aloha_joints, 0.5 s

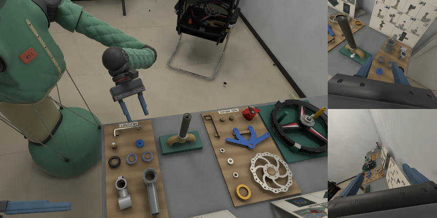R joints 141 -8 111 112 -64 -97 73, 699 -599 448, 91 33 -23, 30 -94 -16, 110. L joints 58 13 -54 123 -142 87 36, 660 -186 169, 54 -58 -61, -73 -68 1, 54. Torso joints 505. Base. Camera 816 -569 772, -10 58 -81, 97 23 5
[1.009, 0.232, -0.941, 2.152, -2.472, 1.517, 0.623, 0.49, 2.457, -0.137, 1.931, 1.948, -1.122, -1.695, 1.275, 1.00, 0.505, 0.000, 0.000, 0.000]

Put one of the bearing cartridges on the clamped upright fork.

[1.033, 0.122, -1.021, 2.063, -2.536, 1.598, 0.698, 0.49, 2.458, -0.140, 1.930, 1.949, -1.123, -1.695, 1.275, 1.00, 0.505, 0.000, 0.000, 0.000]
